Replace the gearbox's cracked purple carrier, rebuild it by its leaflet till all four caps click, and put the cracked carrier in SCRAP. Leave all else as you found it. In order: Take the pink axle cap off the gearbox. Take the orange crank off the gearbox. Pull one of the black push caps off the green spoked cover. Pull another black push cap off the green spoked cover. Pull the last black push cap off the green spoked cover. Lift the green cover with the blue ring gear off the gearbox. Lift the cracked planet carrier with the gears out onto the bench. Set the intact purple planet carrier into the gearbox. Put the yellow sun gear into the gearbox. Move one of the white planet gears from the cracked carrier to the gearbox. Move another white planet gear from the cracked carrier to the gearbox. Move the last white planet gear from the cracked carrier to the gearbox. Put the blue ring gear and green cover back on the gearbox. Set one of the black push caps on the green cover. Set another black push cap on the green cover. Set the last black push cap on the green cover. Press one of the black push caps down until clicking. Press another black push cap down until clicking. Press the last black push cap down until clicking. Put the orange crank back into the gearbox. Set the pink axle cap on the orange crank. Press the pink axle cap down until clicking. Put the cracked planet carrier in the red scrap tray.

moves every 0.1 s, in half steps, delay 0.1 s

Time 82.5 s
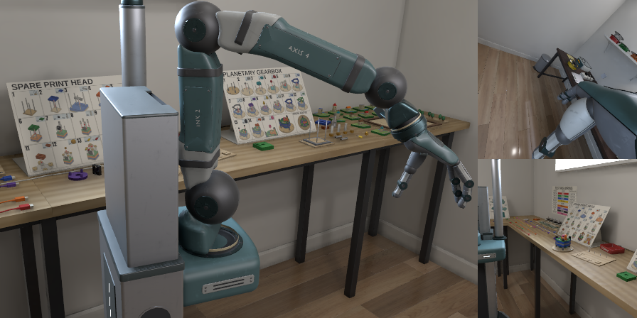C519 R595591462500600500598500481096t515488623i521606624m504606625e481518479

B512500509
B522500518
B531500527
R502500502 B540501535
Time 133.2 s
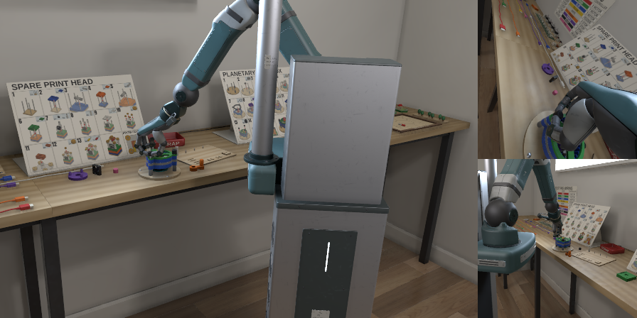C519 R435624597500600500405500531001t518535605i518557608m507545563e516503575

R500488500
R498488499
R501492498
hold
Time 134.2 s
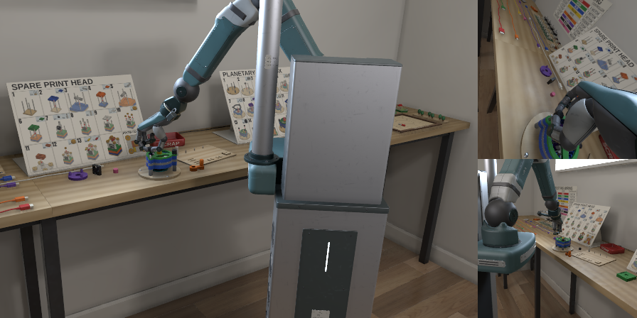C519 R435620597500600500405500531001t518535605i518557608m507545563e519501574

R465470521500502500500t500507496i502489493
R441488535t500504498i501492495
R425510545500504500500t500503499i502493496
R421534547t500502499
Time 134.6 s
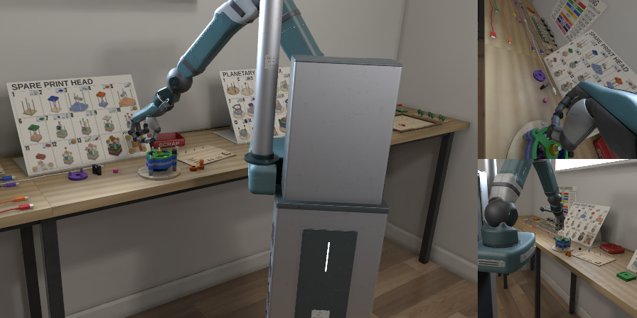C519 R426616603500600500405500533003t518534606i518558608m507546562e514505576

R423552546500504500500i501494496m500499501
R428568542i500494497
R437576537500502503500t500502499i500495497
R459580526t500501499
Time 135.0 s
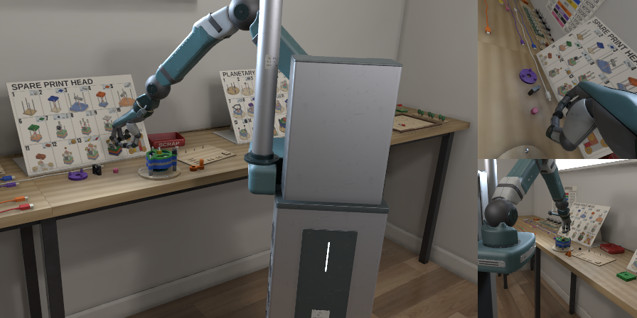C519 R410627612501600500406501535003t518534606i518558608m507545562e499519583

R479578514
R493560505
R499538502t499501499
R502516501m500500501
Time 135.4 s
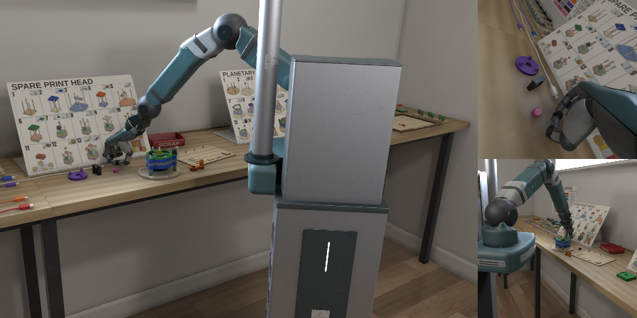C519 R405642615500600500406500535003t518533606i518558608m507545563e493528585

R503506500500500500500
hold
Ri501496498
hold
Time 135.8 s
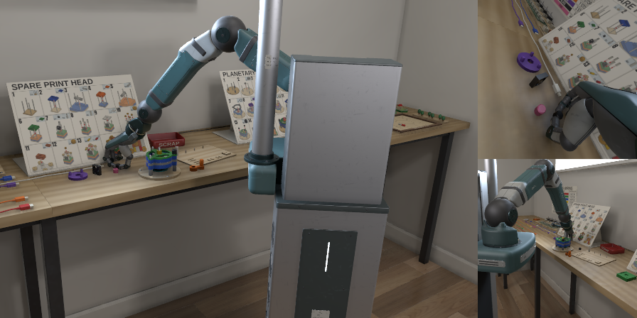C519 R405643615500600500406500535004t518533606i518558608m507545563e493529586

Rt500501500i500499500
Rt500499500i500501500
Rt500496501i499503500
Rt500494501i499505500
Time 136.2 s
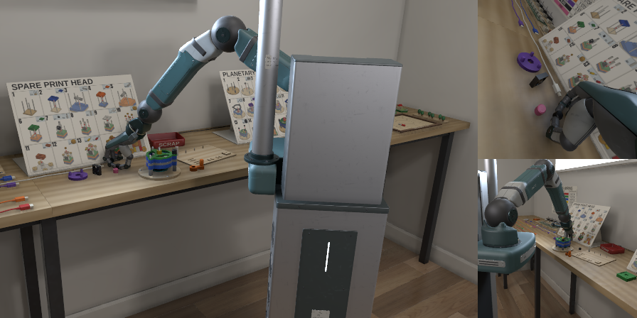C519 R406643614500600500406500535005t518532607i518559608m507545563e493529586

Rt500492500i499510500m500499505
Rt499492500i499510500m500500506
Rt499493500i499508500m500500506
R499498502t499496500i499505500m499500506
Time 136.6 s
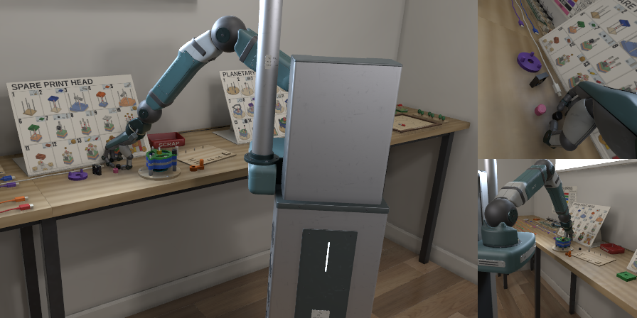C519 R406643614500600500406500535018t517524607i517568607m507544568e493529586

R499486502t500501499i499500500m499499505
R502470501t500505499i500495499m500499501
R515446497t500506499i501494499m500500497
R531426497500502500500t500503501i500498501m500500501
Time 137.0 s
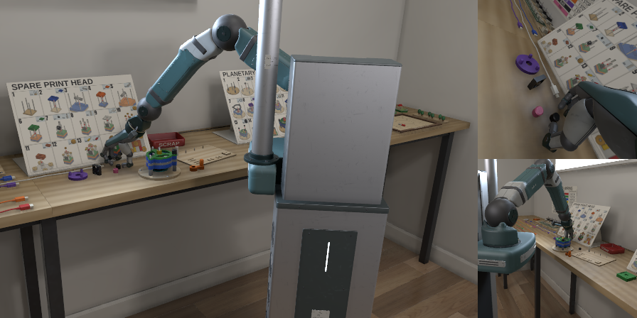C519 R406639615500600500406500535016t517525606i517568607m506543573e496524585

R551418494t500500501i500500501m500500502
R569420494500504500500t500500501m500500503
R587436490500504500500i500501500
R598454489498506499500
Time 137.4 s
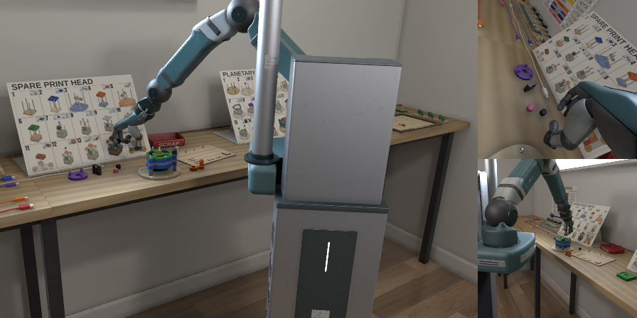C519 R418622613499600500407499537014t517526607i517567608m506543574e509509581

R607474488498506499500
R610486488500506497500
R606494489500506497500
R594500491498506499500
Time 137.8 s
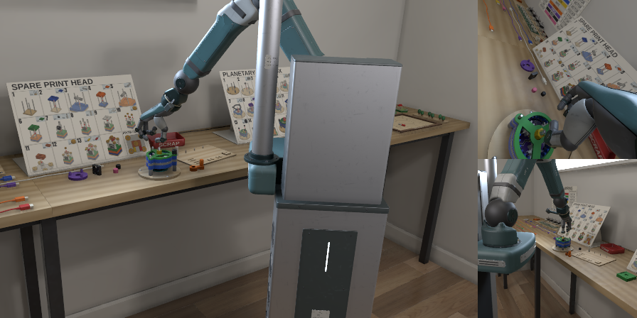C519 R440617611499600500409499541014t517527607i517568608m506544574e524499577

R566522494500506500500
R538544497
R517550501
R506538502
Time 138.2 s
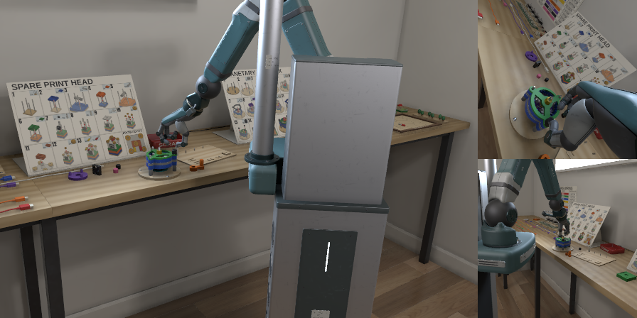C519 R452623609499600500410499544014t517527607i517568608m506544574e525499578

R503520500
hold
hold
hold
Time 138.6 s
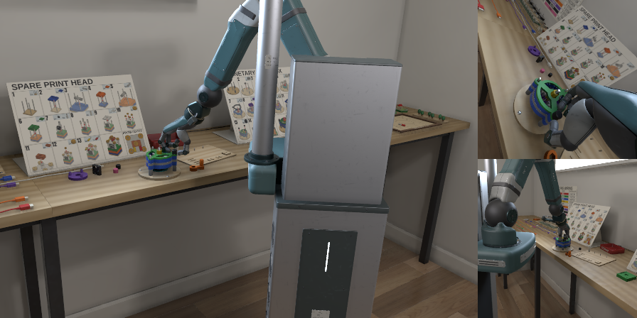C519 R452626609500600500410500544014t517527607i517568607m506544574e523500579

hold
Rt501505499i501495500
hold
Ri500495500
Rt500502500i500495500
Ri500495500
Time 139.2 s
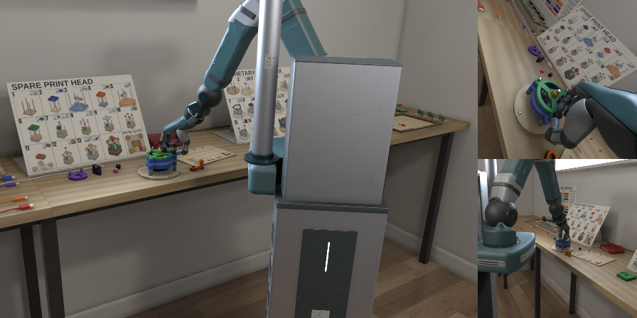C519 R452626609500600500410500544007t518532606i518562608m506544574e523500579

Rt500497500i501495500
Rt500498500i500499500
Rt501509496i502491495m500500499
Rt502520490i503483488m500500497
Rt503525485i505478483
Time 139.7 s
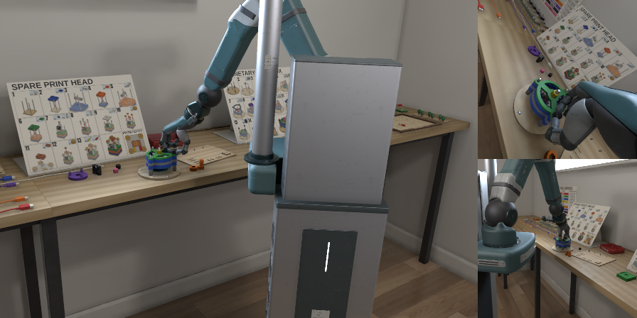C519 R452626609500600500410500544004t518533606i519559607m506544573e523500579

Rm500500497
Rt503525484i504475482m500500497
Ri505475482m500500497
R500500500m500500497
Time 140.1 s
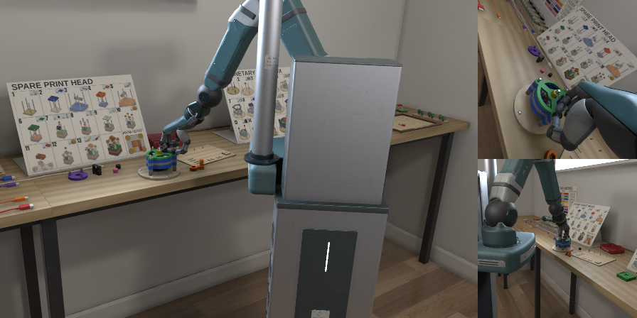C519 R452626609499600500410499544003t517534606i519559608m506544569e523500579

Rm500500497
hold
Ri506475480m500500497
hold
hold
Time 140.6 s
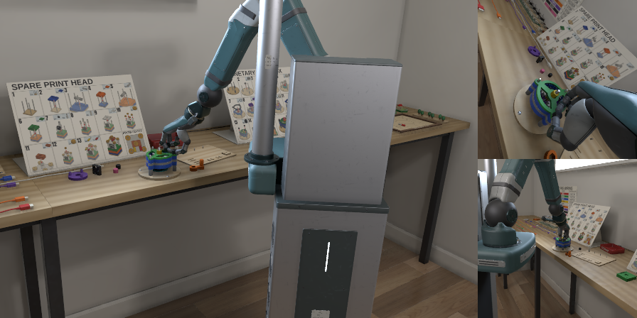C519 R452626609499600500410499544003t517534606i518559608m506544564e523500579

R500498500m500501498
R500494500
R500488500
R500484500
R500480500t505525482i507474479
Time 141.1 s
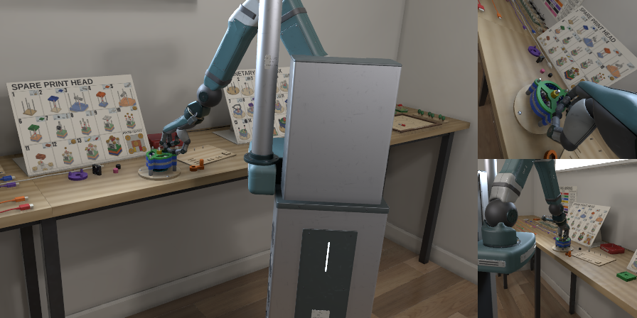C519 R452625609499600500410499544001t517536605i518559608m506545563e524499578

R500486500t504523486i506474480
R500488500t503520490i505477484m500501499
R500490500t503516493i505480487m500501498
Rt502513494i503483489
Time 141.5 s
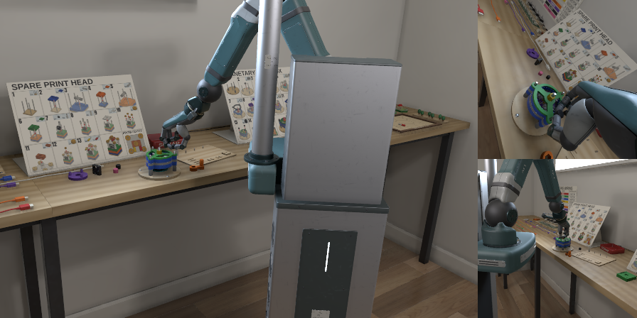C519 R452622609500600500410499544001t517536605i519558608m506545562e526498577

Rt502510496i503486491
hold
R503500500
R503498500t502510496i503488493m500500501
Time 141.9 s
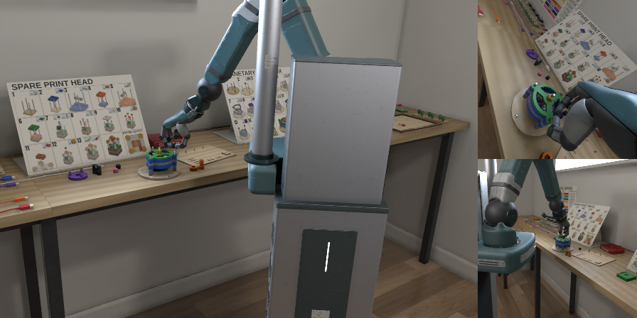C519 R452622609500600500410500544002t518535606i518558608m506546561e526498577

R500488500t501507497i502490494
R500478503t501505498i501492495
R500468516500504500500t501504499i498493496
R501468531500506500500t501503499i500494497
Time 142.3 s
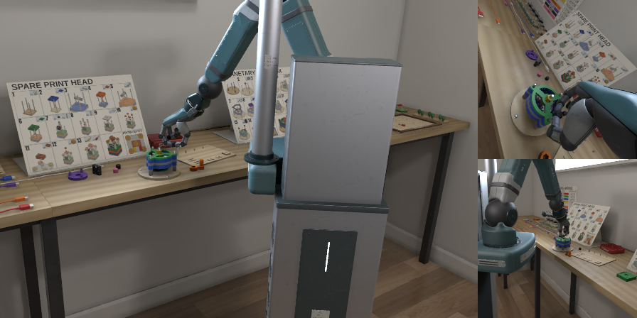C519 R452618610500600500410500545003t518534606i519558608m506546562e529496576

R499484553500510500500i500495497m500499501
R499504568500514500500t500503499m500499502
R499532568500514500500i500496498m500499503
R501554557500510500500t500502499m500499503
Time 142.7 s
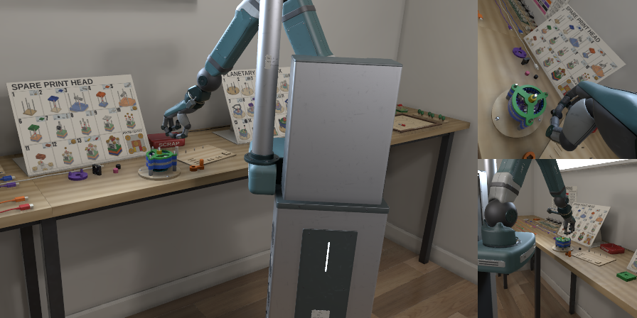C519 R452617621500600500415500552004t518533607i519558608m506545563e527498581

R501574537500506500500t500503499m500500503
R501586518m500500502
R502586507t500504498i501495497
R503574502t500503498
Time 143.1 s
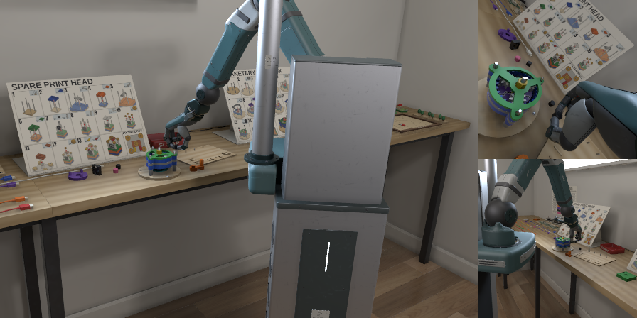C519 R452633627500600500417500555004t518533607i518558608m506544566e516507589

R503552502t500503499i501496498
R502530501m500500501
R502512501500500500500
R500504500
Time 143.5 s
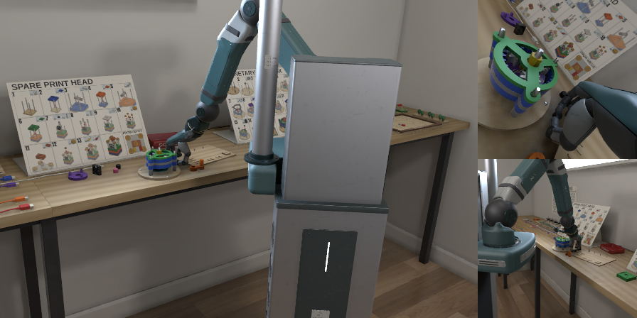C519 R452643628500600500417500555004t518533607i519558608m506544567e512512592

hold
hold
R500500500
hold
hold
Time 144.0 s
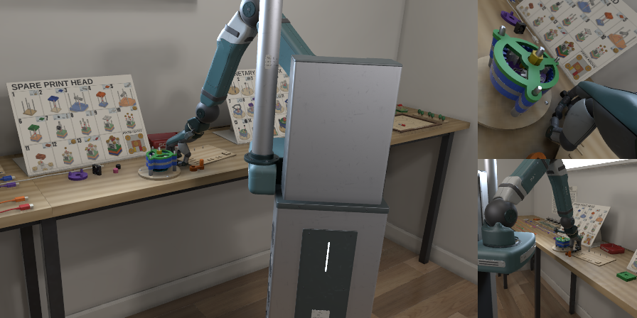C519 R452643628500600500417500555004t518532607i519558608m506544567e512512592

hold
Rt500502499i500498499
Rt500501500i500499500
Rt500498500i500502500
Rt500496500i500504500
Rt499492501i499509500m500500501
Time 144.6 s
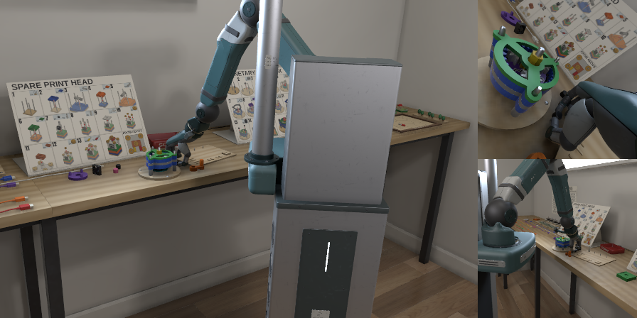C519 R452643628500600500417500555007t518531607i519560608m506544567e512512592

Rt499492501i499509499m500499504
Rt499495500i498508499m500499505
Rt499497499i499503500m500500505
R500496500i500499500
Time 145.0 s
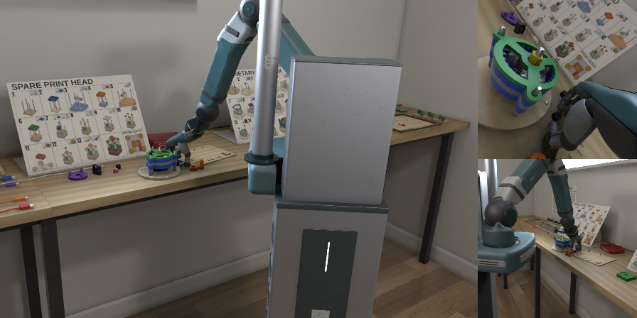C519 R452643628500600500417500555018t517524607i517569607m506543572e512512592

R500486500t500500499m500500502
R501470498t500503500
R503450500m500500501
R500440500
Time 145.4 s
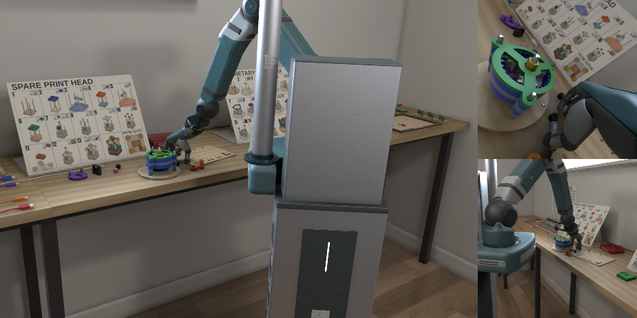C519 R452637628500600500417500555015t517525607i517567608m506543574e516508590

R500452500
R500470500
hold
hold
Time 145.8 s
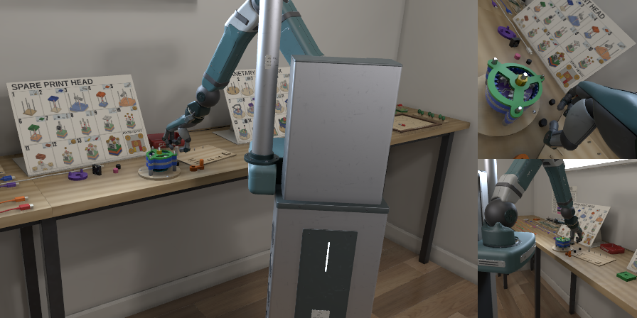C519 R452629628500600500417500555015t517526607i517567608m506544574e520504587

hold
Ri500500501
Rt501497506i499506509m500500508
Rt501484516i501520517m499507528
Rt499470517i503532515m499533546
Rt499466510i507530507m500557541
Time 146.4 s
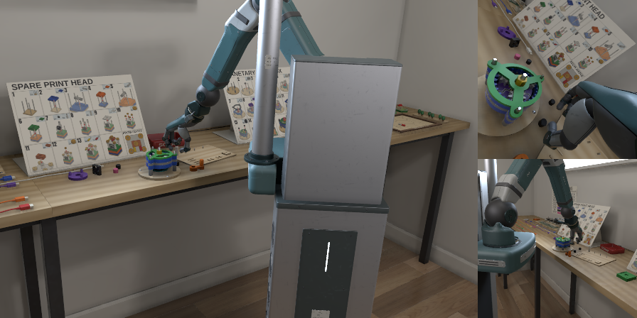C519 R452629628500600500417500555030t518518618i517581622m505545592e520504587

Rt499477502i504515501m501554523
Rt499488498i504507499m501532504
Rm501514500
hold
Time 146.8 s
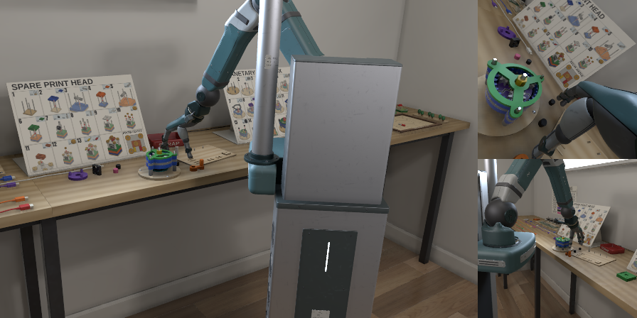C519 R452629628500600500417500555096t516489623i523605625m506602625e520504587

hold
R500488500t499503501i500497501m500498500
R500474500
R501454498
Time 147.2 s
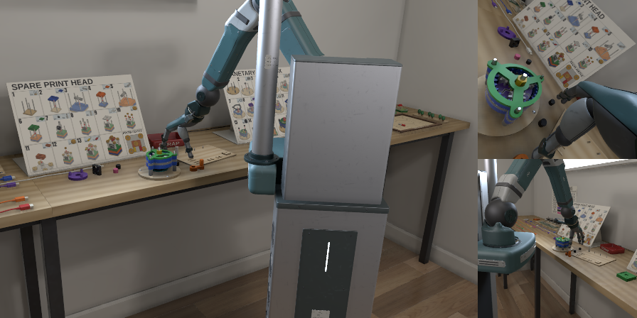C519 R452628628500600500417500555096t515489623i524605625m507605625e521503586

R501438498t500501500
R498432493500498500500
R490438484500496500500
R479460465500492500500
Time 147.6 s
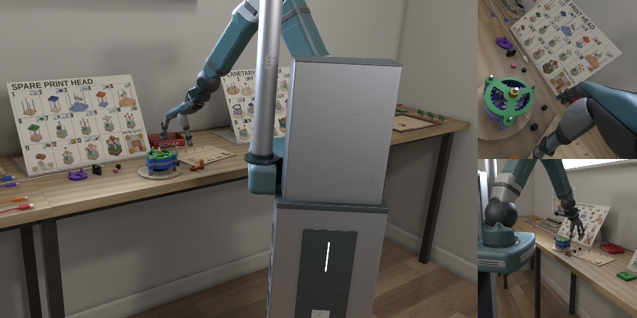C519 R452615627500600500416500555096t515491624i524603625m507603625e529497581

R468484447500486500500
R460496432500482500500
R456502430500482500500
R463518440500486500500
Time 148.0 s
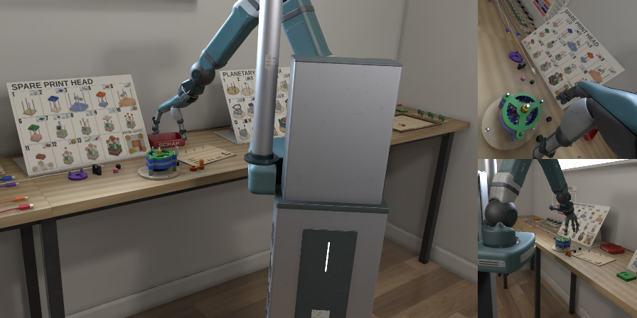C519 R445612615500600500411500545096t515491624i524603625m507603625e527497577

R474536456500490500500
R486552476
R494560488500498500500
R499550494
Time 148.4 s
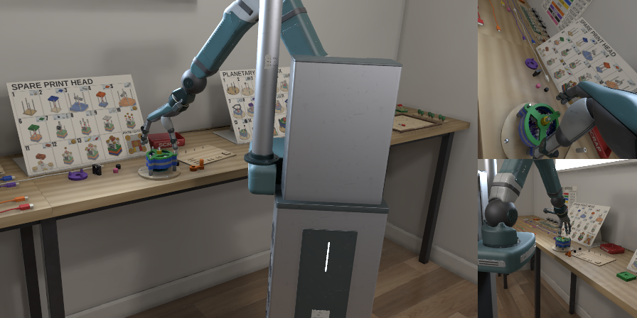C519 R440620608500600500408500540096t515491624i524603625m507603625e520501578

R500532497
R500514500
R500504500
hold
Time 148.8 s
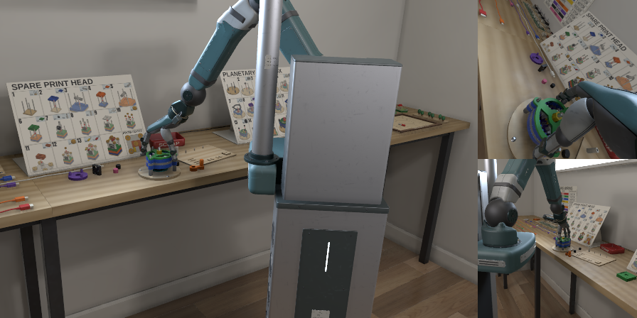C519 R440626608500600500408500539096t515491624i524603625m507603625e517503579

hold
Rt500508501i500488500m500488500
hold
hold
Rt500505500i500501500
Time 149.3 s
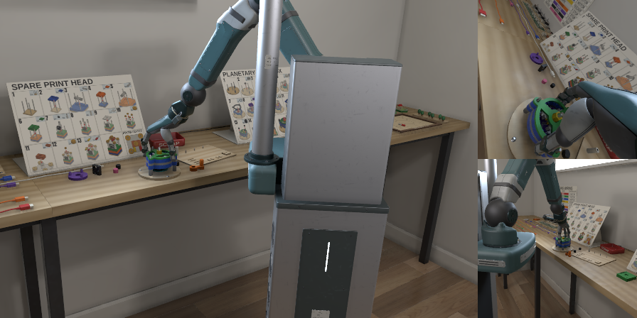C519 R440626608500600500408500539081t515497624i524593625m507593625e517503579

Rt500503501i500500501m500499500
Rt500507501i500497501m500497500
Rt500509501i500495500m500496500
hold
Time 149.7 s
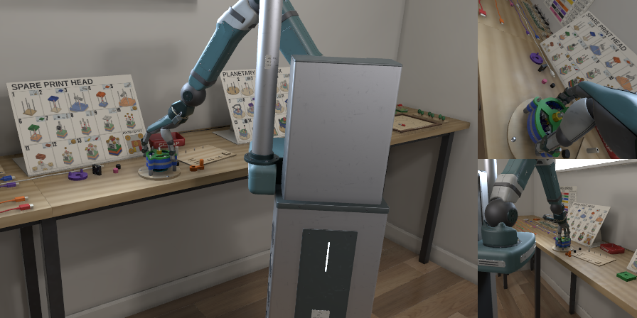C519 R440626608500600500408500539079t516499625i524593626m506593625e517503579

R500496500m500495500
R500488500
R500478500
R502474501
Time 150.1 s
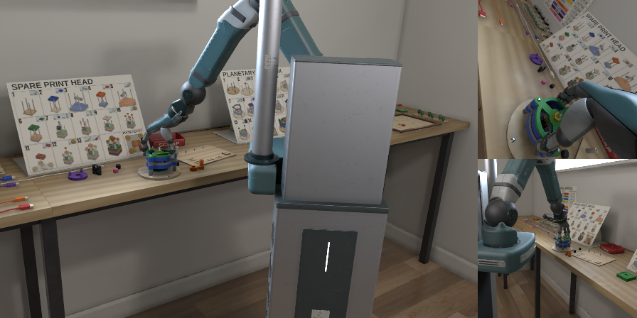C519 R440624608500600500408500539079t516499625i524593625m506593625e518502578

R500472500
R501472498
R500470500
R500472500
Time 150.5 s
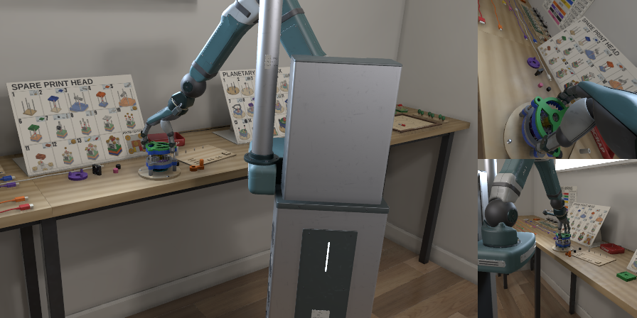C519 R440618608500600500408500539079t516499625i524593625m507593625e522500577

R491470493500498500500
R478472483500496500500
R459480468500490500500
R441494453500486500500
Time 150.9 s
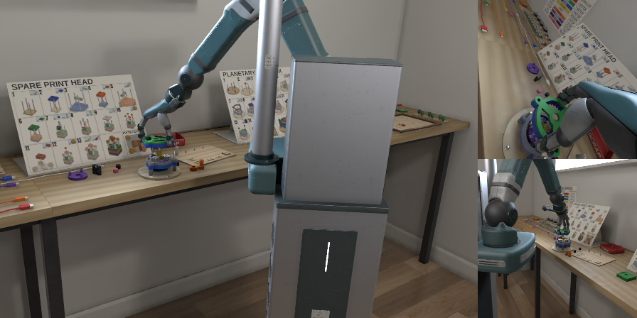C519 R436612604500600500407500536079t516499625i524593625m507593625e523499575

R426506441500484500500
R419512435500484500500
R418520432499484502500
R421532432499484502500
